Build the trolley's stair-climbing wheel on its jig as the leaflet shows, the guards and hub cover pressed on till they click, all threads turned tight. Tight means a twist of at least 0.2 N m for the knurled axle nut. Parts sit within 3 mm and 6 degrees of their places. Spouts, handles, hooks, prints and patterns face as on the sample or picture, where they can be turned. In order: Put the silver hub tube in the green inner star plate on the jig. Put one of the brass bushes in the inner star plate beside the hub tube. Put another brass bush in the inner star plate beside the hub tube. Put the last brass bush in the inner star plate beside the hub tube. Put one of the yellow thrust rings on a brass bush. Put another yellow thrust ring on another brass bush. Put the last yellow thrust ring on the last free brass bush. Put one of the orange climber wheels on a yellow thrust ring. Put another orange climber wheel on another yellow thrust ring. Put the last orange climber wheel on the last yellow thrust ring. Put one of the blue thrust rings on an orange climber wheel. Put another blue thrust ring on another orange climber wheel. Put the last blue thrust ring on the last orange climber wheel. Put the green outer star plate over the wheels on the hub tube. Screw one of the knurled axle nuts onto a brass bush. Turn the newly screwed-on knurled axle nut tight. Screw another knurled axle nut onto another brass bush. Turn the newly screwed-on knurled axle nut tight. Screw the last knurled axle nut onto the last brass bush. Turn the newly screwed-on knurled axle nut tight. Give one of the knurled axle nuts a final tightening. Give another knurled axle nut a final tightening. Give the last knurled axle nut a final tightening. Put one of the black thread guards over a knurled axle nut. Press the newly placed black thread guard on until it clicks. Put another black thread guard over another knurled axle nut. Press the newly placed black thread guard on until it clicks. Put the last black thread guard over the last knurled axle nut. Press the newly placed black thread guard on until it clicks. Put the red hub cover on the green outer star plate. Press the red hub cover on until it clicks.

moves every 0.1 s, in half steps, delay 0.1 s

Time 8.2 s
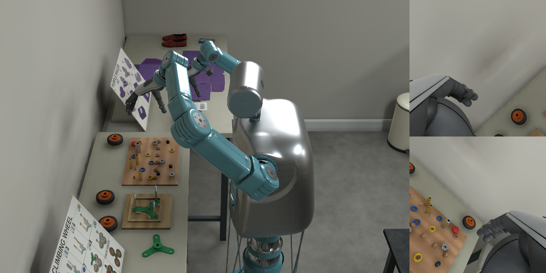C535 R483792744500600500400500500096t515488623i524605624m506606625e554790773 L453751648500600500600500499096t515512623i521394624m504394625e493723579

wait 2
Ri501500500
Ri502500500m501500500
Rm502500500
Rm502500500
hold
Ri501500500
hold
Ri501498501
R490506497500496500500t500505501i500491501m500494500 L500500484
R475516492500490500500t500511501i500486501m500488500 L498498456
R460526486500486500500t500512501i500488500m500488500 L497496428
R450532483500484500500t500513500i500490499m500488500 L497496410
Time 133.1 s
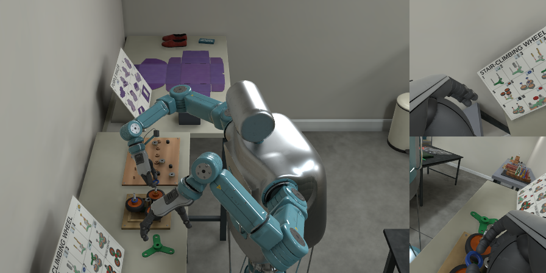C535 R457831643540592499499499400010t518528607i518563608m507544566e481783722 L479751502500600500596500529096t515512623i521394624m504394625e554747483

R498508502498500524500
R498512502498500518500
R498518500499500510500
R500524500
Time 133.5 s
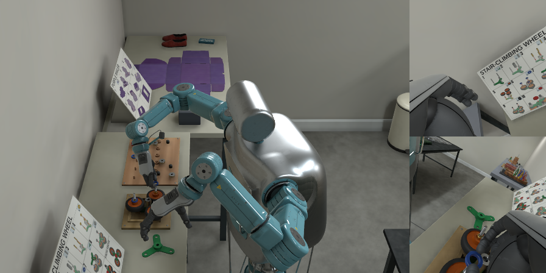C535 R456833644526597498499498400010t518528607i518563608m507544566e484783725 L479751502500600500596500529096t515512623i521394624m504394625e554747483

R500526500
R500528500
R500530500
R500530500
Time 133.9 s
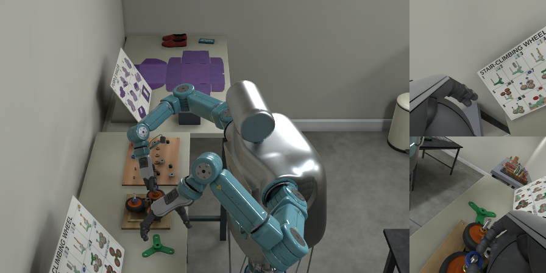C535 R456839644525597498500498400010t518528607i518563608m507544566e483785724 L479751502500600500596500529096t515512623i521394624m504394625e554747483

R500524500
R500516500
hold
hold
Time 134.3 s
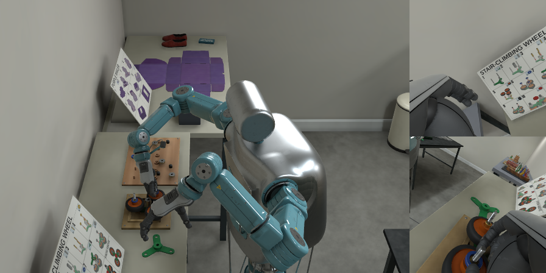C535 R456844644525597498500498400010t518528607i518563608m507544566e483786724 L479751502500600500596500529096t515512623i521394624m504394625e554747483

R500500500
hold
Rt500501499i500498499
Rt499500500i500499500
Rt500499500i500501500
Rt500498500i500502500
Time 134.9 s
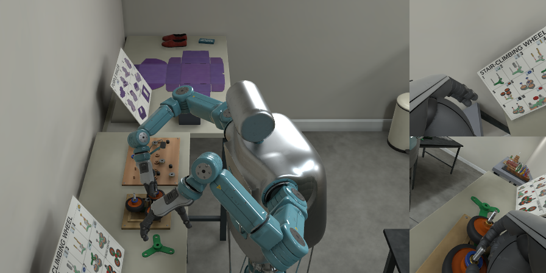C535 R456844644525597498500498400010t518528607i518563608m507544566e483786724 L479751502500600500596500529096t515512623i521394624m504394625e554747483

R500488502500504498500t500497500i500503500
R498466504500508498500t499494500i499507500m500500503
R493446515502514498500t499496500i499507500m500500505
R487434531502522496500m500500506
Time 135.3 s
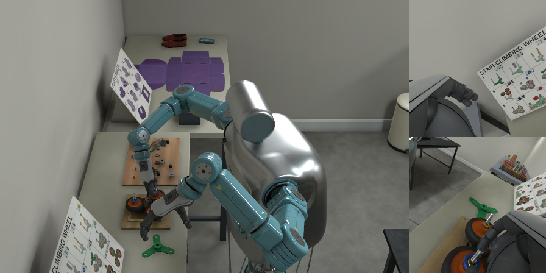C535 R456840644526597497497498400015t517525607i518566608m507544567e484785725 L479751502500600500596500529096t515512623i521394624m504394625e554747483

R477440554499528494500m500500505
R467456577499530494500
R462474592499530494500
R461490596500530496500
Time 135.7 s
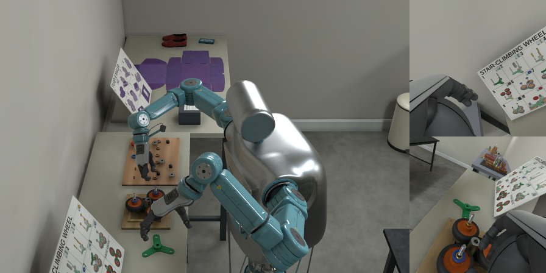C535 R450828657528596492475499403020t517523607i517572608m507544573e494779733 L479751502500600500596500529096t515512623i521394624m504394625e554747483

R459504598500530496500
R459512598498530496500m500500501
R461516596497530494500
R461520596499530494500
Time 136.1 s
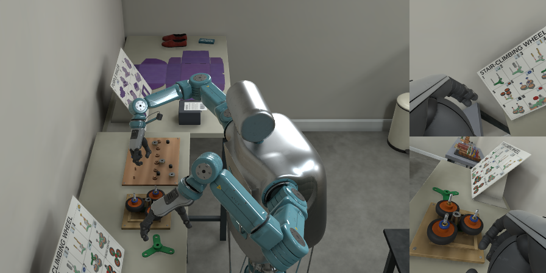C535 R443828675529594485457499410020t517523607i517572608m507544574e500777736 L479751502500600500596500529096t515512623i521394624m504394625e554747483

R461524594500530496500
R463528594498530496500
R463532594498530496500
R462536592498530496500
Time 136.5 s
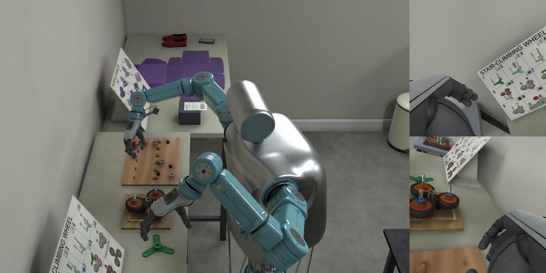C535 R433834698528593475435499424020t517522607i517572608m507544574e502777737 L479751502500600500596500529096t515512623i521394624m504394625e554747483

R464538588498528496500
R466538584498530496500
R471538573498530496500
R479534558498530498500
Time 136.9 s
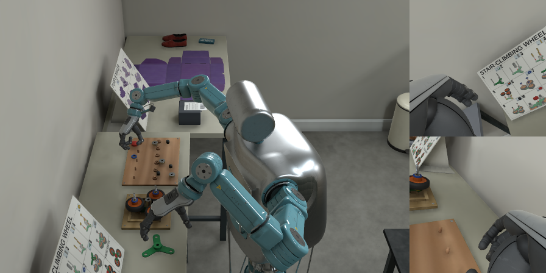C535 R426841716525591467420499440020t517522607i517572608m507544574e497781734 L479751502500600500596500529096t515512623i521394624m504394625e554747483

R487526537500524498500e494502497
hold
R496502502
hold
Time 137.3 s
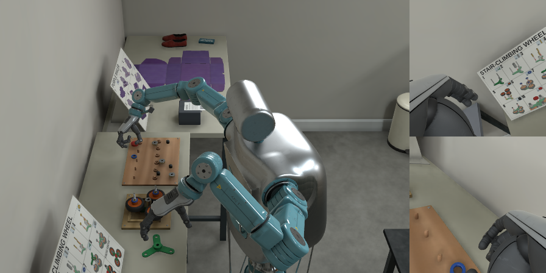C535 R423846723521590463413500451020t517522607i517572608m507544574e496781733 L479751502500600500596500529096t515512623i521394624m504394625e554747483

R500500500
R505512491
R512532477
R515544472
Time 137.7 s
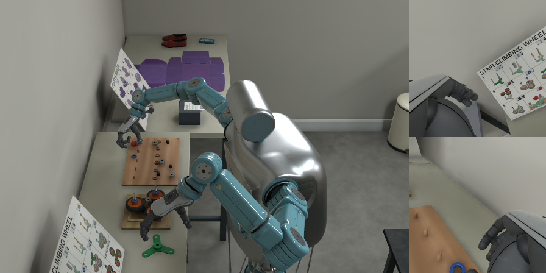C535 R424848721521591463413500450020t517522607i517572608m507544574e497782734 L479751502500600500596500529096t515512623i521394624m504394625e554747483

R510544483
R505536491
R502526496
R502516498
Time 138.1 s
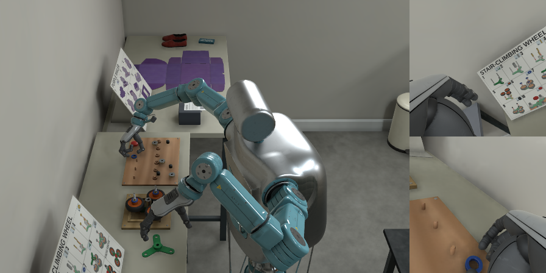C535 R426856718521591463413500450020t517522607i517572608m507544574e497784734 L479751502500600500596500529096t515512623i521394624m504394625e554747483

R500506500
hold
hold
Rt500503500i500497500
Rt500505500i500495500
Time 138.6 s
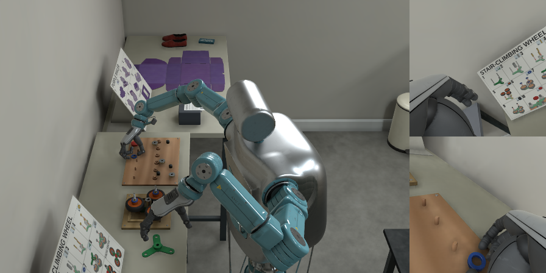C535 R426857718521591463413500450020t517523607i517571608m507544574e497784733 L479751502500600500596500529096t515512623i521394624m504394625e554747483

hold
Ri500495500
Rt500502500i501495500
Rt500502500i501495500
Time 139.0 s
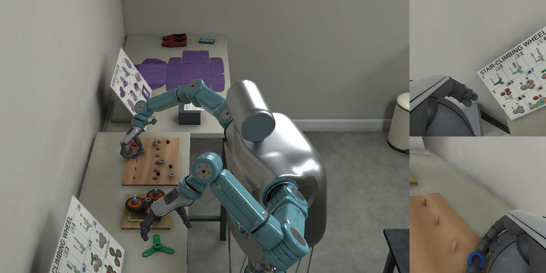C535 R426857718521591463413500450012t517527607i517565608m507544574e497784733 L479751502500600500596500529096t515512623i521394624m504394625e554747483

Rt500502500i500495500
Rt500500499i500499499
Rt500502498i500497498m500500498
Rm500500497
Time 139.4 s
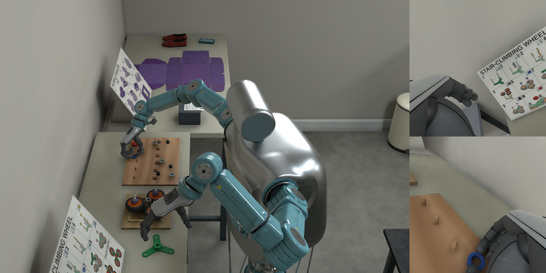C535 R426858718521591463413500450011t518527606i518563608m507544574e497784733 L479751502500600500596500529096t515512623i521394624m504394625e554747483

R500498500t500503499i501496499m500500497
R500486500i501497499m500500497
R501470494m500500497
R508458473500492500500m500500497
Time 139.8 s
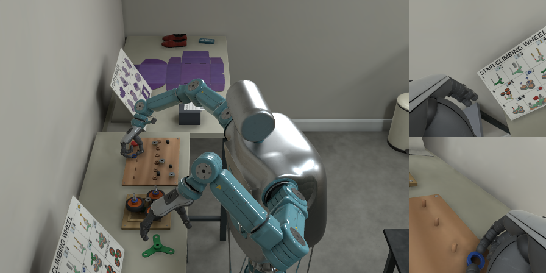C535 R426855717521591463413500450010t518528606i518564608m507544570e498782734 L479751502500600500596500529096t515512623i521394624m504394625e554747483

R515456450500486500500i500496498m500500497
R523458425498482500500
R528462409498482500500i500495498m500500498
R531466403500482500500t499502499i501495498
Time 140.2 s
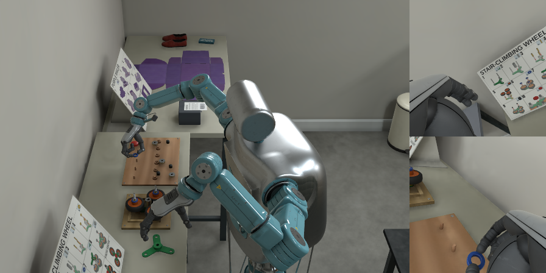C535 R431846703525591466420500440010t518528607i518564608m507544567e503778737 L479751502500600500596500529096t515512623i521394624m504394625e554747483

R531468403500484500500t499503499i501494498m500501498
R531472401500482500500t499504498i501494497m500501497
R531474401498482500500i501493497
R533476398498482500500t500505497m500500498
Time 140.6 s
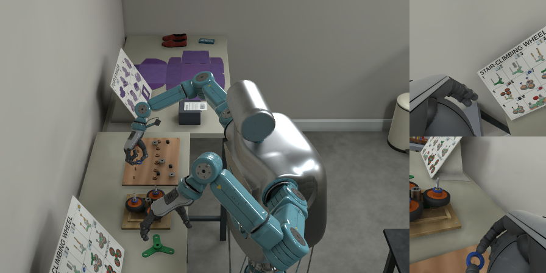C535 R437840682529591470428500430010t518528607i518563608m507545564e504777737 L479751502500600500596500529096t515512623i521394624m504394625e554747483

R533478398498482500500
R531478399500482498500
R531478399500484498500
R533480398498482500500e460510480
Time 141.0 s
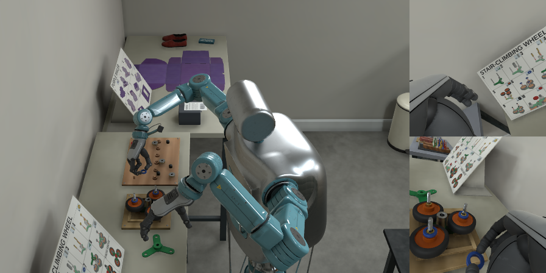C535 R444835660533591474438500422010t518529607i518563608m507545563e498779735 L479751502500600500596500529096t515512623i521394624m504394625e554747483

R533482398498482500500t499504498i501494497e453508474
R531482399500482500500t499503498
R533484398500484500500t499501498i501496498
R531486403498484500500m500500501
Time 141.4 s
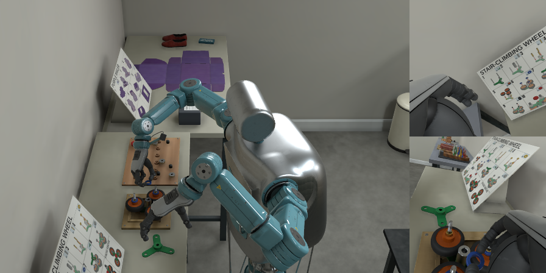C535 R451831638536591479448500414010t518528607i518563608m507545563e487781728 L479751502500600500596500529096t515512623i521394624m504394625e554747483

R530490409498482500500m500500502
R525498423500482500500t499501499m500500503
R519504442500484500500
R509504469500490500500
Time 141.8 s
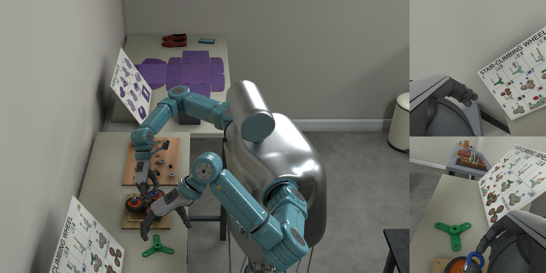C535 R457830622539591483460500408011t518528606i518563608m507545566e477785718 L479751502500600500596500529096t515512623i521394624m504394625e554747483

hold
R500500500
hold
R500502500
R498510500506500499500
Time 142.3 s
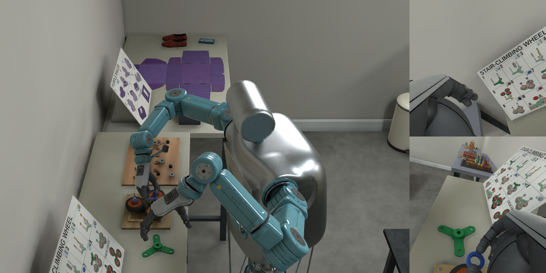C535 R457831621539591484461500408011t517528607i518563608m507545566e476785717 L479751502500600500596500529096t515512623i521394624m504394625e554747483

R494518503512500499500
R496522500510500499500
R498524500
R502526500
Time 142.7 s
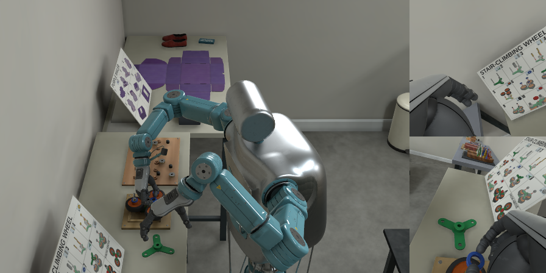C535 R456835621540591489461506408011t517528607i518563608m507545566e474786715 L479751502500600500596500529096t515512623i521394624m504394625e554747483

R500526500
R500528500e500504498
R500530500e500504498
R500526500
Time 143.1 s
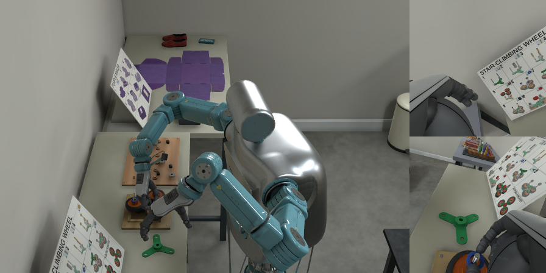C535 R456841621539591489461506408011t517528607i518563608m507545566e474787714 L479751502500600500596500529096t515512623i521394624m504394625e554747483

R500522500
R500512500
hold
hold
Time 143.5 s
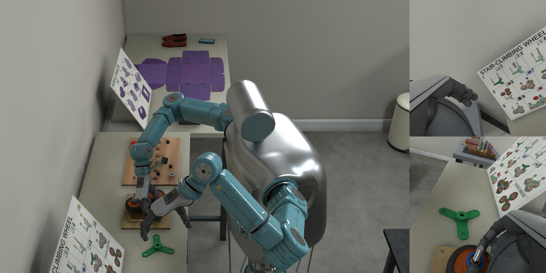C535 R457844621539591489461506408011t517528607i518563608m507545566e474789714 L479751502500600500596500529096t515512623i521394624m504394625e554747483

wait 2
Ri500497499
Rt500501500i500499500
Rt500499500i500501500
R500498500t500498500
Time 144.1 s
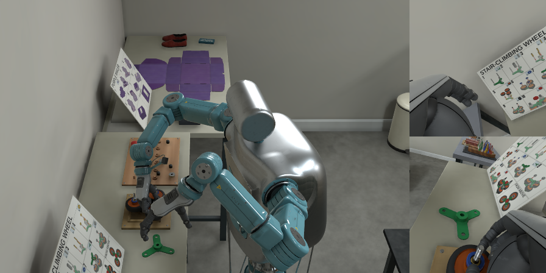C535 R457844621539591489461506408011t517528607i518563608m507545566e474789714 L479751502500600500596500529096t515512623i521394624m504394625e554747483

R500484500t500497500i500502500
R500468500t499496500i499506500m500499502
R500454500t499498500m500499505
R500448500t500499500m500500506
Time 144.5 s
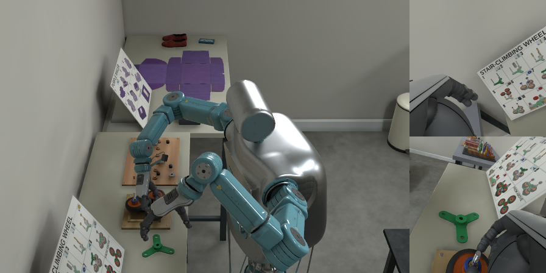C535 R456838621539591489461506408017t517524607i517568608m507544568e474786715 L479751502500600500596500529096t515512623i521394624m504394625e554747483

R500446500m500500505
R500446500
R500452500m500500502
R500460500
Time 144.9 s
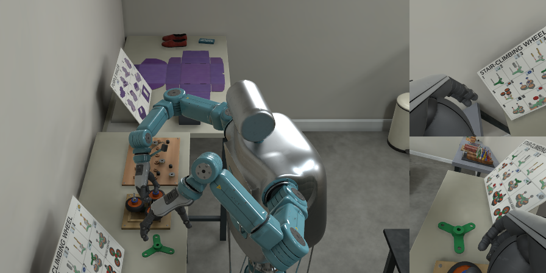C535 R457827621539591489461506408017t517524607i517570608m507544573e474783715 L479751502500600500596500529096t515512623i521394624m504394625e554747483

R500478500
hold
R500500500
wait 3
R500498500 L500496500
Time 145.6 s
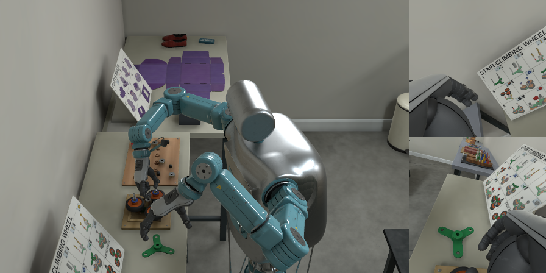C535 R457824621539591489461506408018t517524607i517570608m507544574e474782715 L479751502500600500596500529096t515512623i521394624m504394625e554747483

R500488500e502496500 L502488500e490500499
R500474500e506492497 L502474502e486494499
R500462500e508486495 L502464502e486480501
R502454500e508478495 L502454500e488470503
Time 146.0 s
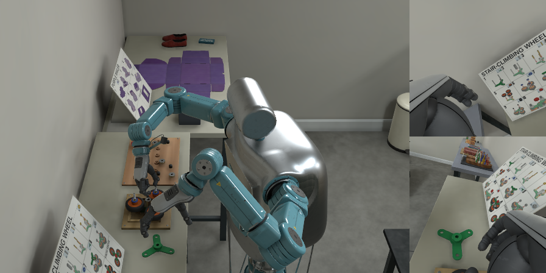C535 R457819621539591489461506408018t517524607i517570608m507544574e475780715 L479746502500600500596500529096t515512623i521394624m504394625e551745483

R502446500e507474493 L502446500e485466507
R500448500e508472495 L500448500e487464507
R498452500e508470495 L500452500e491464507
R500456500e508468495 L500456500e494464505
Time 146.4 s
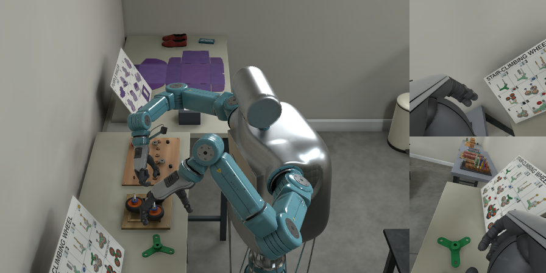C535 R457807621539591489461506408018t517524607i517570608m507544574e476774713 L480735502500600500596500529096t515512623i521394624m504394625e549737484

R500454500e508468495 L500454500e495462507
R500456500e506468495 L498454500e495462507
R500460500e506470495 L498460500e494468505
R500462500e506470495 L500464500e496470504
